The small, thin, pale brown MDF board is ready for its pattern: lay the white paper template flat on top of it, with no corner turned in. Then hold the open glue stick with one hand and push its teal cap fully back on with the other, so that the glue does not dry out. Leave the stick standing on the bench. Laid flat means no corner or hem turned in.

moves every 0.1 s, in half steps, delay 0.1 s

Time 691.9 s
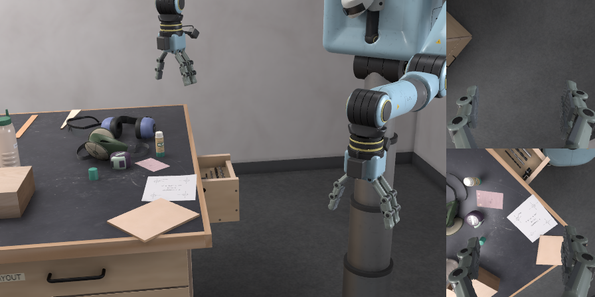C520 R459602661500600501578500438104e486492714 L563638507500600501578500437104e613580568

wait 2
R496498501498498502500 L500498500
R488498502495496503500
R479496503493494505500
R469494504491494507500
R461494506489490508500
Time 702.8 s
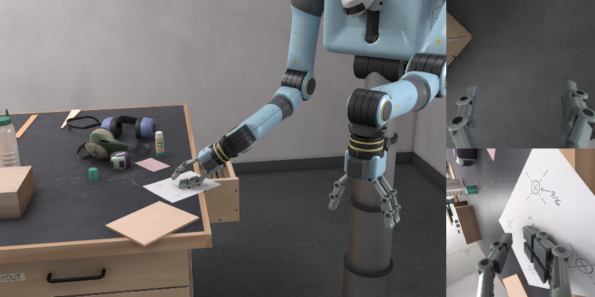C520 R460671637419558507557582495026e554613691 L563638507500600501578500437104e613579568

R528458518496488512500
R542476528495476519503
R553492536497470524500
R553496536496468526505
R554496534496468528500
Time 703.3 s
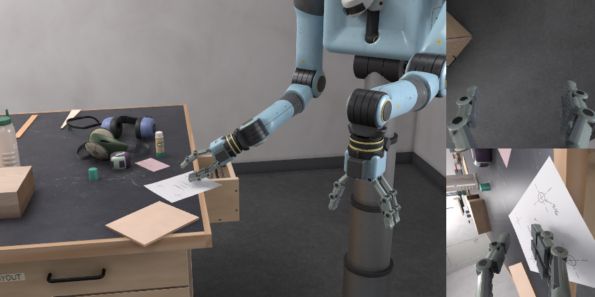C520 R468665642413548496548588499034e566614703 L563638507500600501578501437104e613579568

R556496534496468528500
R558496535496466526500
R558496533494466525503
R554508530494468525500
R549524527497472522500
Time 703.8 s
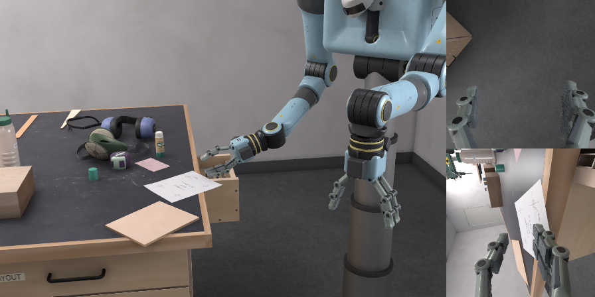C520 R482664650409528469527596507038e578609721 L563638507500600501578501437104e613579568

R532548517498480514500
R514564504
R501552496
R498524498
R500504500500500500500
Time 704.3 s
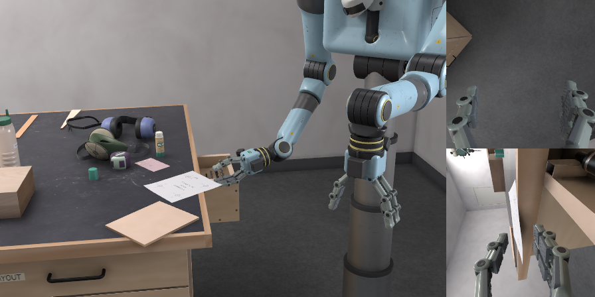C520 R489675653412518456516598508038e576609721 L563638507500600501578500437104e613579568

hold
hold
R485500492
R472498482
R465496475
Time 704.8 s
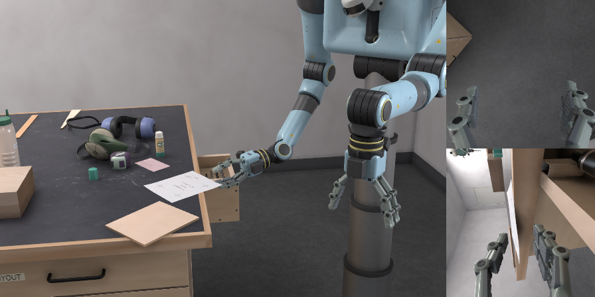C520 R488676653412518456516598508038e575610721 L563638507500600501578500437104e613579568

R469498475
R480498485
hold
hold
R502500500500500500462
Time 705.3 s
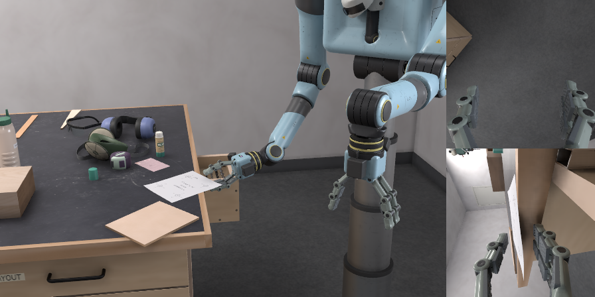C520 R481675648412518456516598508038e570611717 L563638507500600501578500437104e613579568

hold
hold
R500498500
hold
hold
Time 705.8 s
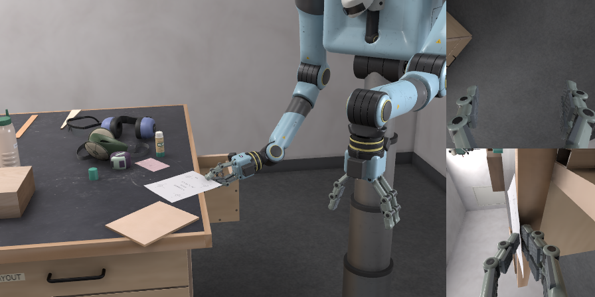C520 R482675648412518456516598508002e570611717 L563638507500600501578500437104e613579568

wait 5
R500500500
hold
hold
R498458498
R494414497
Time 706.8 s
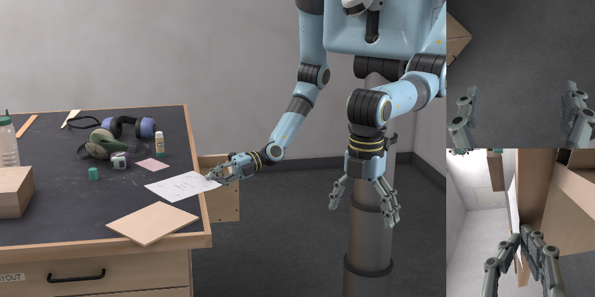C520 R482675648412518456516598508002e570611717 L563638507500600501578500437104e613579568

R494386497
R496386499
R494386499
R493388495
R485396478500498500500
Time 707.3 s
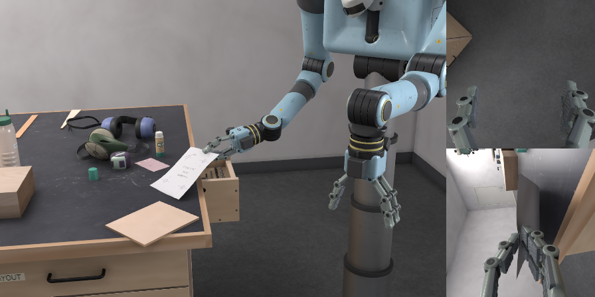C520 R480651648412519456517598508002e576607729 L563638507500600501578501437104e613579568

R476412456
R464440428500496498500
R459470409503494496500
R457488397503492496500
R457494397503492496500
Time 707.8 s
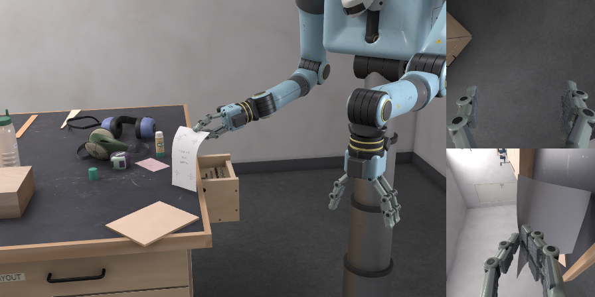C520 R474633635413520454518598509002e571609723 L563638507500600501578500437104e613579568

R456496399503492494500
R456496399505492495500
R456496399505492495500
R456496399503492494500
R456496399503492494500
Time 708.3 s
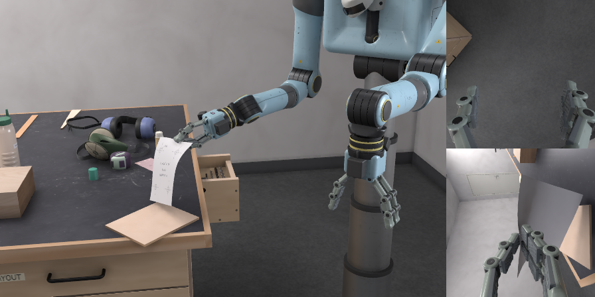C520 R462631609417524450520597513002e560614699 L563638507500600501578500437104e613579568

R460498401503492494500
R468514412503492494500
R480534430503492494500
R505562468503496494500
R526580504503498494500
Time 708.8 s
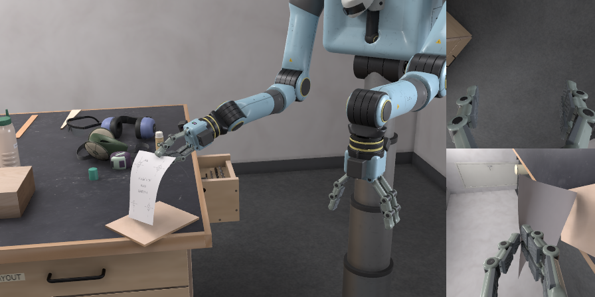C520 R453633586421528445523596516002e548610679 L563638507500600501578500437104e613579568

R539590526508500489500
R536586528513500484500
R531582523517500478500
R526580518518500476500
R520568513513500482500
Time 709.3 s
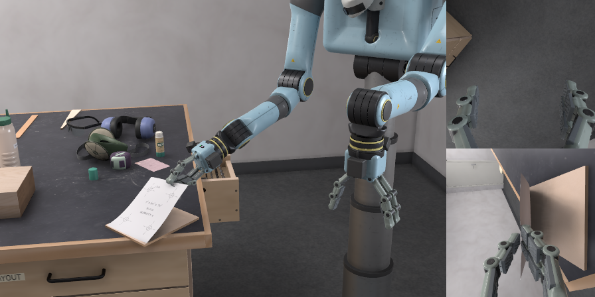C520 R460654589425541448533591524002e551611679 L563638507500600501578500437104e613579568

R517558511
R513552508
R511548508500498498500
R505530505
hold
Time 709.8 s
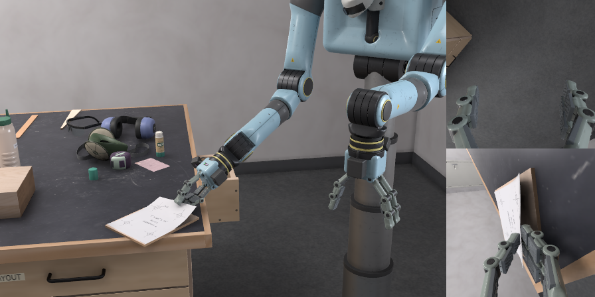C520 R464669591429549450540587528002e550611678 L563638507500600501578500437104e613579568

hold
hold
hold
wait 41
R500498500502500500514
R494492499505502495500
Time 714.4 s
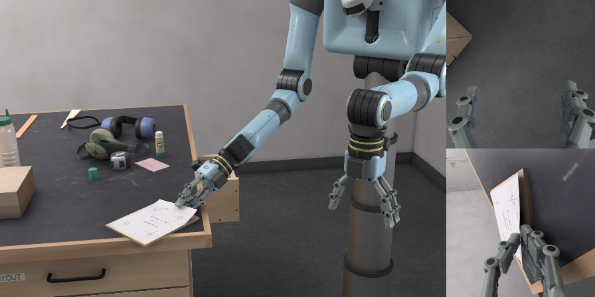C520 R464670592430550450541587529002e550611678 L563638507500600501578500437104e613579568

R486486498510502487521
R486490498515502478500
R490496497520500471504
R495498495523500467500
R498500498523498467500
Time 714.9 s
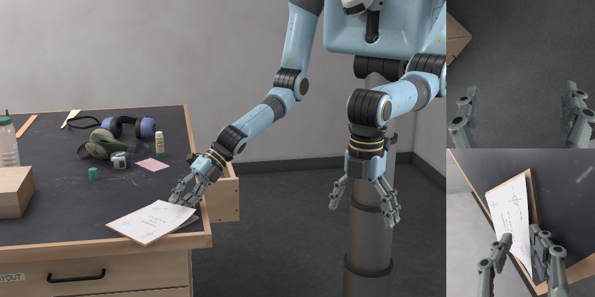C520 R462668591436564456552577536028e546609676 L563638507500600501578500437104e613579568

R504498503518498472500
R512496512513500478500
R523494526508500487500
R529486535505500495503
R526452532
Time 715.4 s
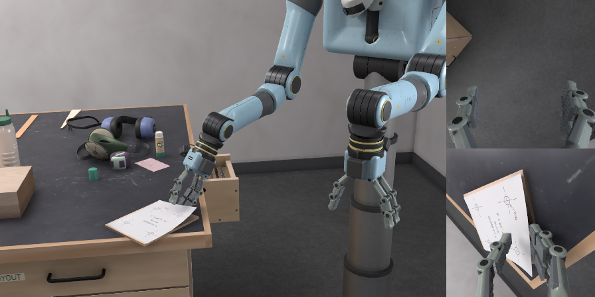C520 R464668593452581466567558546028e541607673 L563638507500600501578500437104e613579568

R517418521
R509432509
R501470504
hold
R498500500
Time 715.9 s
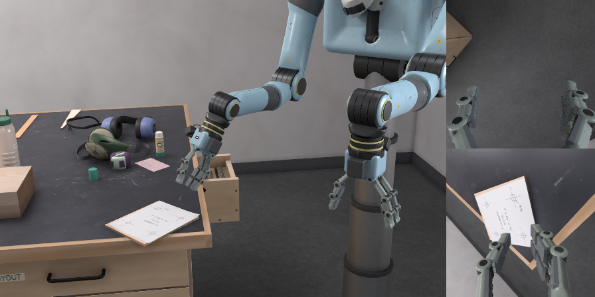C520 R468656598453582467567558547031e545610678 L563638507500600501578501437104e613579568

hold
R486506486495500505500
R455516461492500513500
R430526439487500516500
R421528430487500518500
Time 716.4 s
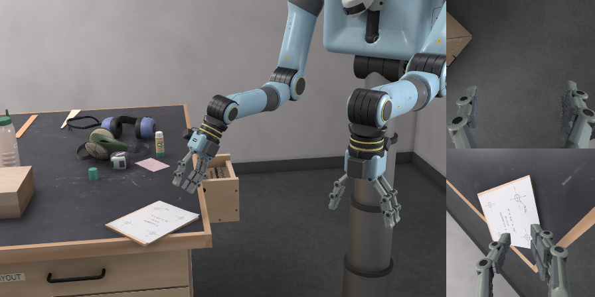C520 R464658595450579465565561546031e543609676 L563638507500600501578500437104e613579568

R430532439487500518500
R448536454490500515500
R470538473493500509500
R488536488
R495528495498502502500
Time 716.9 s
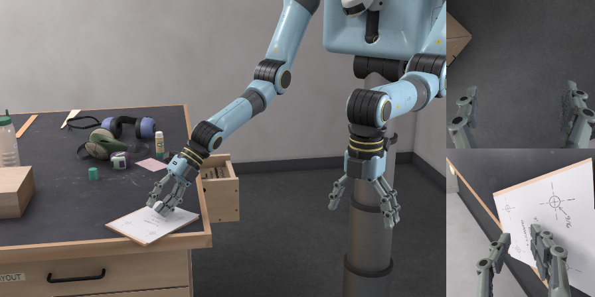C520 R449667581441569459556572540031e531599662 L563638507500600501578500437104e613579568

R493518495500506500500
R489504492500508500500
R493482495
R498460500
R502440502
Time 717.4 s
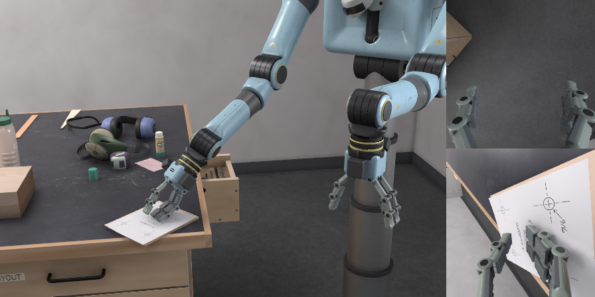C520 R446669579438568460557573537028e528596657 L563638507500600501578500437104e613579568

R502444502500500500500
R500470500
hold
hold
hold
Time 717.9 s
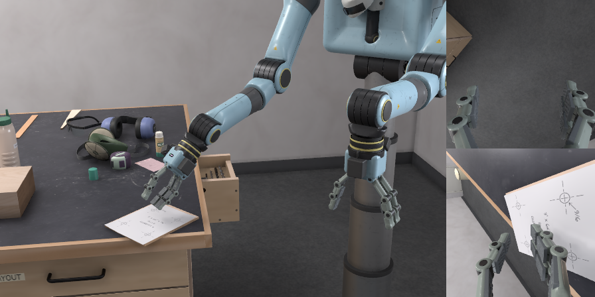C520 R447659580439568461557573537031e531599661 L563638507500600501578501437104e613579568

R500490528492514499500 L482504524509490507500
R500486555484528498503 L463508543520480515500
R499486573481536495500 L451510556526474518500
R497484572479536495505 L451508556526474518500
R498484570481536495500 L453508556528474518500
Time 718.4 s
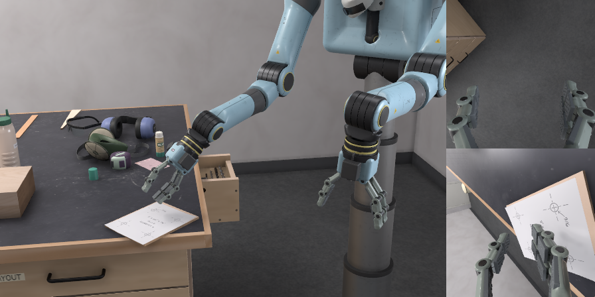C520 R447657588434566464563574522034e535604668 L557639514492599511584513447104e612579568

R498484570480536497500 L456506554528474518500
R498484570480536497500 L456500552528474516500
R497484572481538495503 L458496552530476515500
R497484572481538495500 L458494552530476513500
R497484572480538497500 L458492550530476513493
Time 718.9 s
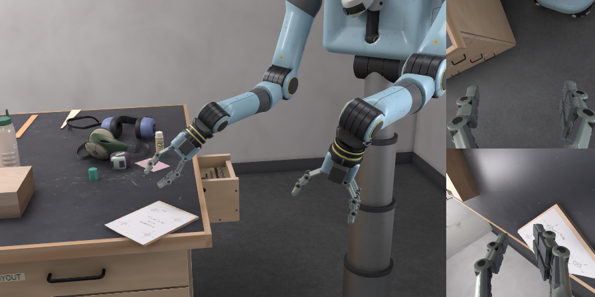C520 R446653606427564475568573488039e539609680 L545640527474592531590534473104e612580570

R500484571480536497500 L460490549533476511500
R499484573481536495504 L463486547533476511486
R499484573481538495500 L465484545533478509500
R497486572481538495500 L465482545533478507494
R498484570480538497500 L466480541535480507500
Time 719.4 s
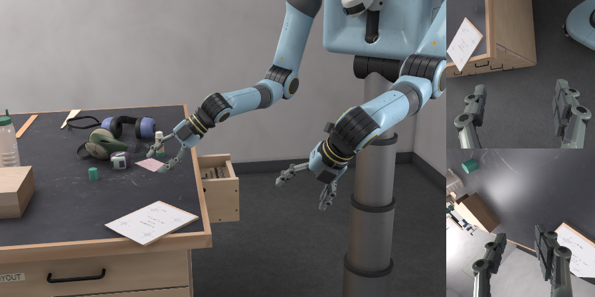C520 R446649623424563487562565456043e541611691 L535637539459578547589545503090e611581571

R500484571481536495504 L468478540536480505497
R499486573481536495500 L470476538536480505500
R499486573481538495500 L470474538536480503500
R499486573481538495500 L470472536536482503500
R500484571481536495504 L473470532536482503500
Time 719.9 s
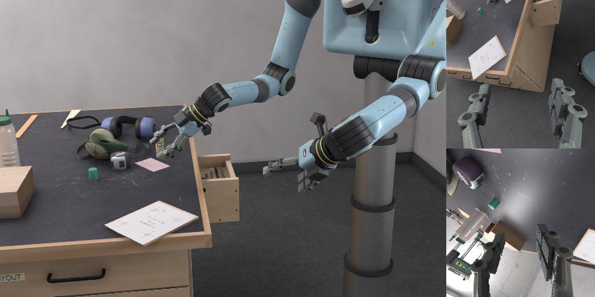C520 R446646641424565500545553428047e539610703 L527632549446559560584543533081e610581573

R500484571481536495500 L476470529538484504500
R502484571482538495500 L476468527538484502500
R500484571482538495500 L476466525538486502500
R500486571481536495504 L478468523538486502500
R499486573481536495500 L481466519538486500500
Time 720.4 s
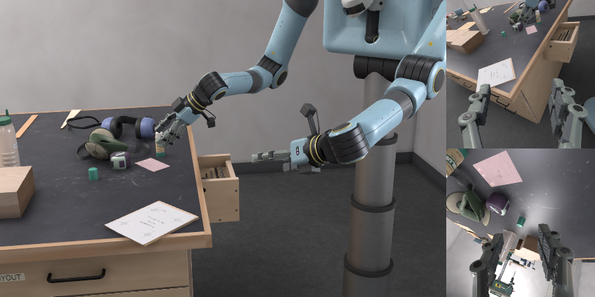C520 R446642659429569512521537410051e534607716 L520624557437538568577529556081e609582574

R501486573481536495500 L483466518538488500497
R502484571481538495500 L484464516538490500500
R500484569481538495503 L484466514538490500494
R500484571481536495500 L484464512538490500500
R502486571481536495500 L486466510540492500493
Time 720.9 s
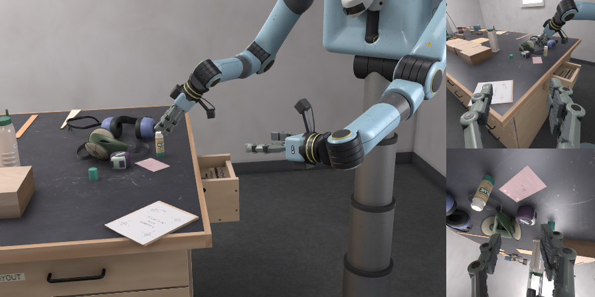C520 R446638676436574520492520402058e524597732 L516615561430515569571507570073e609582575

R502484571481536495500 L489466508540492500500
R500484571481538495504 L489466504541492498492
R500484571481536495500 L490466503541494498500
R500486567482534495500 L490466503536494499500
R502490543489522494500 L494478501524496500500
